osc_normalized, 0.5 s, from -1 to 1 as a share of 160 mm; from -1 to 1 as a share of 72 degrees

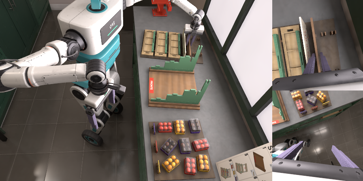R 320 -391 1094, 0 0 -100, 0 -100 0, 128. L 487 541 862, -3 13 -99, 95 31 1, 22. Base. Camera 606 -736 1816, -24 57 -79, 90 43 4

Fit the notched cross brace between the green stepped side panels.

[0.000, 0.000, 0.000, 0.000, 0.000, 0.000, -1.00, -0.001, -0.008, -0.001, 0.002, -0.002, 0.002, 1.00, 0.000, 0.000, 0.000]
